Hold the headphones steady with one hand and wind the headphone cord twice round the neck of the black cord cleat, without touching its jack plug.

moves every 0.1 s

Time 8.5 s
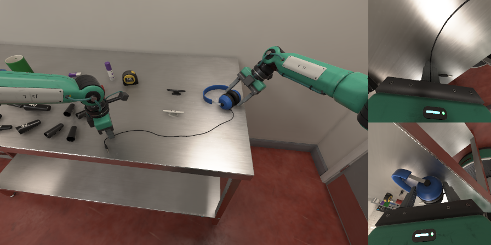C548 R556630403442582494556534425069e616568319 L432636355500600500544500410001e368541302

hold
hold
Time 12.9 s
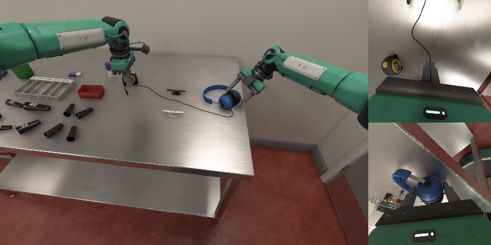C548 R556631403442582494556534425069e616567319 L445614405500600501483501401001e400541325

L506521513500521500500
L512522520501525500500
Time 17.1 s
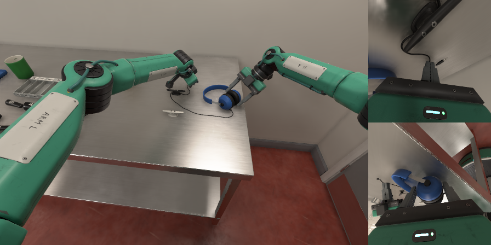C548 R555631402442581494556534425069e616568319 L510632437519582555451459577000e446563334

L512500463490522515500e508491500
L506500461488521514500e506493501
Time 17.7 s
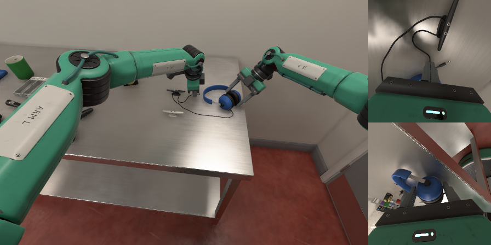C548 R555631403442581494556534425069e615568319 L513633413509597521510478597000e447558334

L491495477490520508500
L493497487494512505500
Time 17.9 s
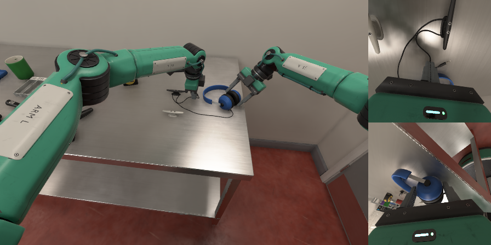C548 R555631403442581494556534425069e615568319 L512632408505599513527486595000e446557334

L496499494
L498499498
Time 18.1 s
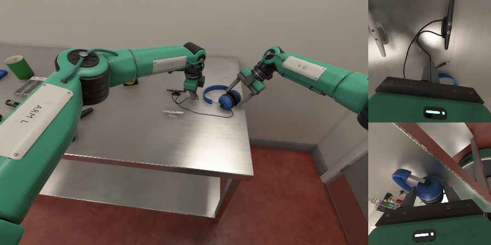C548 R555631403442581494556534425069e615568319 L511632407504599511531489594000e446557334

hold
hold
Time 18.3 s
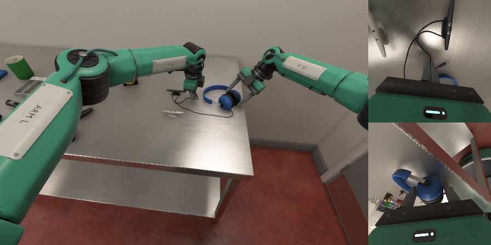C548 R555631403442581494556534425069e615568319 L511632407504599511531489595000e446557334

hold
hold
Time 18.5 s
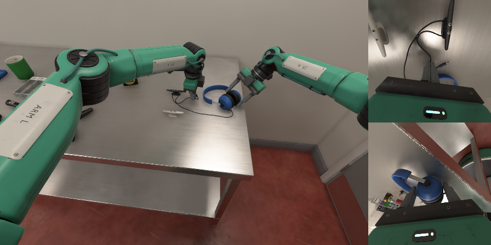C548 R555631403442581494556534425069e615568319 L511632407504599510530489595000e446557334

hold
L499500499
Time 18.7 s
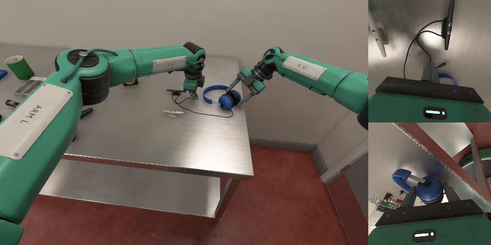C548 R555631403442581494556534425069e615568319 L511632407504599510530489595000e446557334

hold
hold
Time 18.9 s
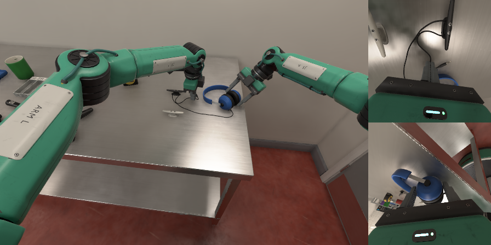C548 R555631403442581494556534425069e615568319 L511632407504599510530489595000e447557334

hold
L499491495495503503500
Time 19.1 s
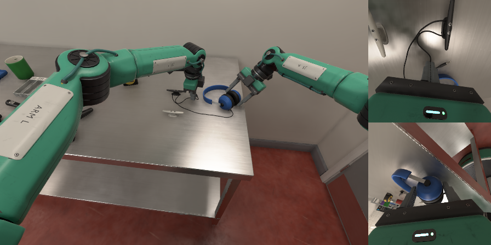C548 R555631403442581494556534425069e615568319 L511632407503599509531490595000e447557334

L499482490490508505500
L498475484493522504500
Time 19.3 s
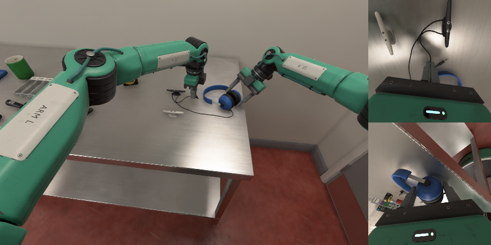C548 R555631402442581494556534425069e615568319 L511628404500600501540499592000e450557334

L492471481498536501500
L484471479500543500500
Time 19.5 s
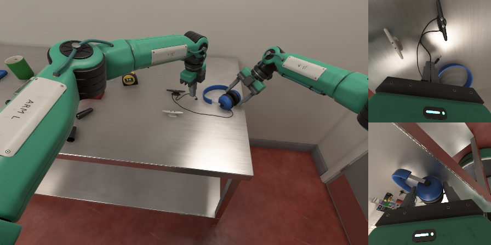C548 R555631403442581494556534425069e615568319 L509621400500600501565499576000e446553334

L478476479500543500500
L472483482500544500500
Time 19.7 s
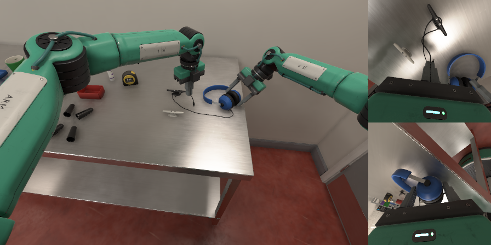C548 R555631403442581494556534425069e615568319 L505617396500600501586500551000e438549334

L466488486500545500500
L462494491499544500500
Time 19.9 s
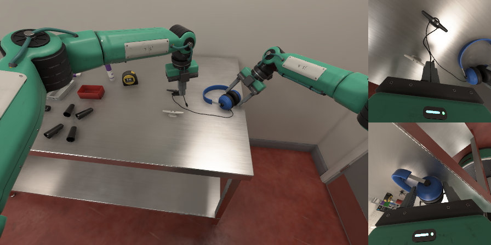C548 R555631403442581494556534425069e615568319 L497615394500600501598500520000e428547333

L461498495499541500500e469499495
L461500498500537500500
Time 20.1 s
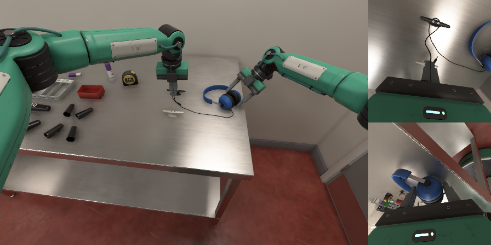C548 R556631403442581494556534425069e616567319 L489615393500600500599500490000e421546332

L461500500500532500500
L461502502500527500500
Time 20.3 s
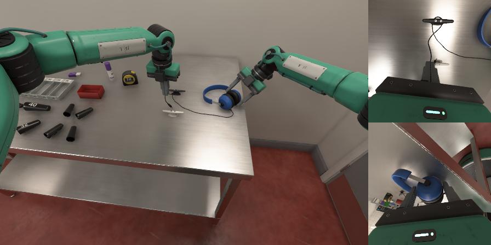C548 R555630403442581494556534425069e616567319 L481615393500600500595500468000e414546330

L461503505500522500500
L463503511500513501500
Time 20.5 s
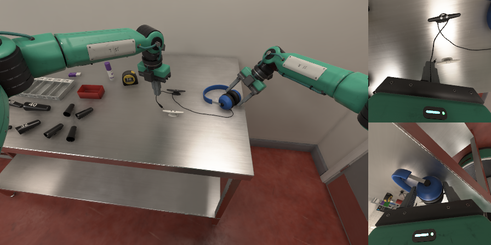C548 R556630403442581494556534425069e616567319 L472616395500600500589500454000e408547329

L468504515500505501500
L479506516
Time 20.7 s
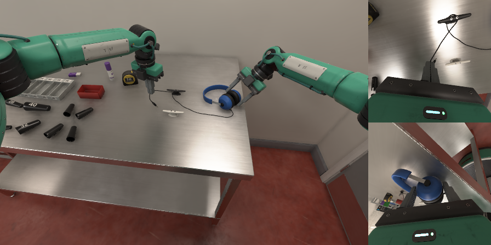C548 R556631403442581494556534425069e616568319 L466617399500600500588500452000e406548328

L492509515500499500500
L511515509
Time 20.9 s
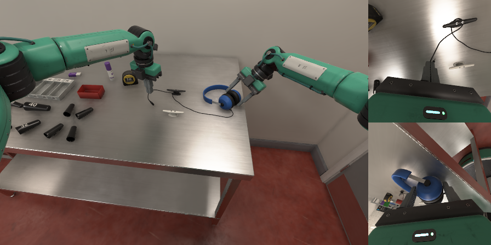C548 R556630403442581494556534425069e616568319 L466620402500600500588500453000e408550329

L524520502501501500500
L528525498501503500500
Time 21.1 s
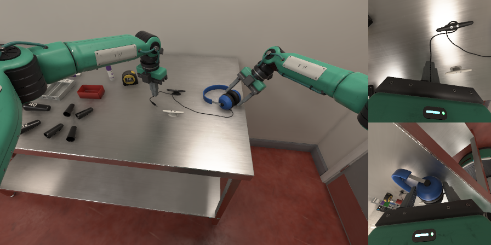C548 R555631403442581494556534425069e616568319 L472625402500600500587500451000e412553330

L524527498
L517524499500501500500
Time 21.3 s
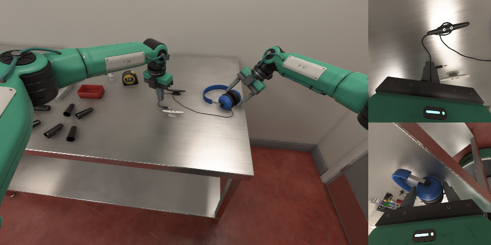C548 R555630403442581494556534425069e616567319 L477631402500600500587500450000e416556331

L511519499
L505510498
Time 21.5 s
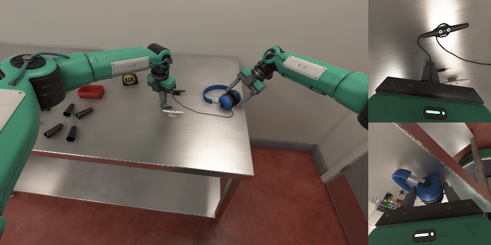C548 R555630402442581494556534425069e616567319 L479635402500600500587500450000e419559332

hold
hold
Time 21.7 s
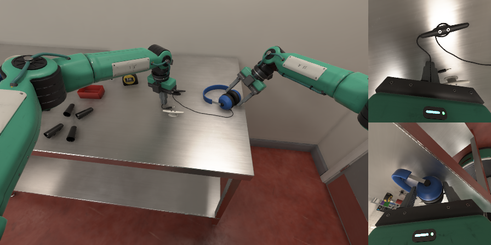C548 R555631403442581494556534425069e616567319 L479635402500600500587500450000e420560332

L500499499
hold
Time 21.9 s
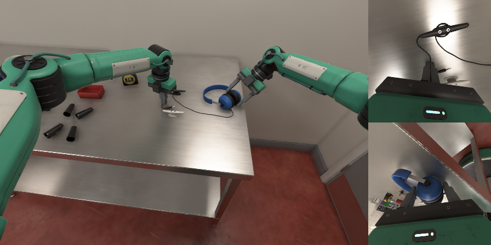C548 R555630403442581494556534425069e616568319 L479635402500600500587500450000e420560332

hold
hold
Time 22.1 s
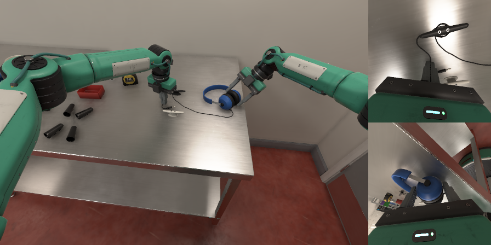C548 R555630403442581494556534425069e616568319 L479635402500600500587500450000e420560332

hold
hold
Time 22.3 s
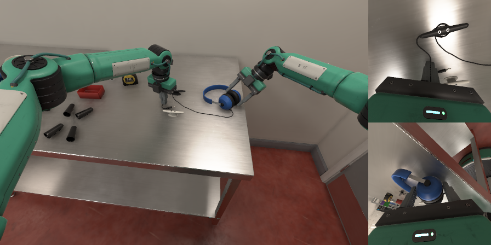C548 R555630403442581494556534425069e616568319 L479635402500600500587500450000e420560332

L493498496500501500500
L486498494
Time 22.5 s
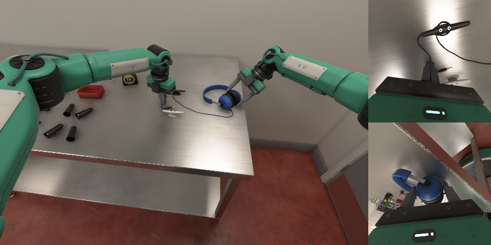C548 R555631402442581494556534425069e616568319 L477635401500600500586500449000e418559332

L479498492500501500500
L475497491e479495494
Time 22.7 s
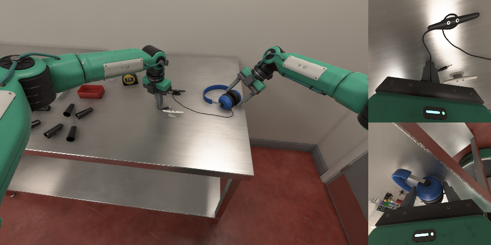C548 R556631403442581494556534425069e616568319 L473635400500600500586500449000e414559331

L472497493
L471498497500499500500
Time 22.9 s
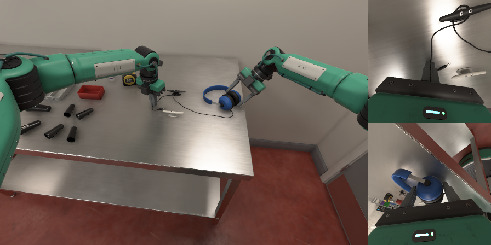C548 R556631403442581494556534425069e616568319 L467635399500600500586500449000e409558329

L473500503500496500500
L475500510500493500500
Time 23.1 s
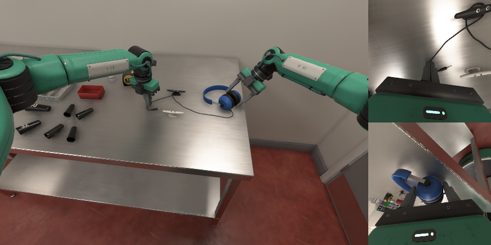C548 R556631403442581494556534425069e616568319 L461635400500600500588500452000e405558328

L480500517500491500500
L485501521500489500500
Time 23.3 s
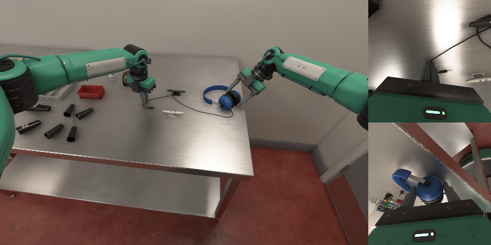C548 R556631403442581494556534425069e616568319 L457635405500600500591500459000e405559328

L491501520500491500500
L494500515500493500500
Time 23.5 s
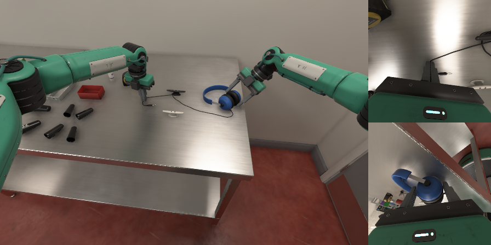C548 R555631402442581494556534425069e616568319 L455635409500600500594500465000e408560329

L496499507
L498499501
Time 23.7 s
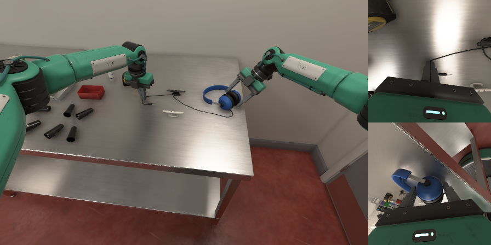C548 R555631402442581494556534425069e616568319 L455635410501600500594499467000e410561330

L499499499501500501500
hold
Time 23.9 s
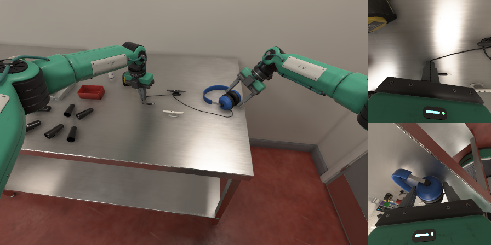C548 R556631402442581494556534425069e616568319 L455635410500600500594500467000e410561330

hold
L499499499500500500514
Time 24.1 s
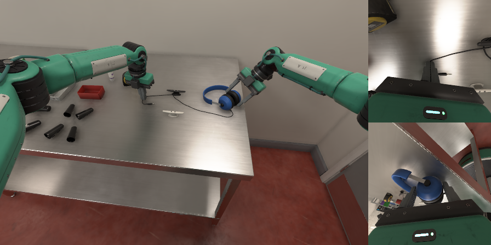C548 R556631403442581494556534425069e616568319 L455635410500600500594500467000e410560330

hold
hold
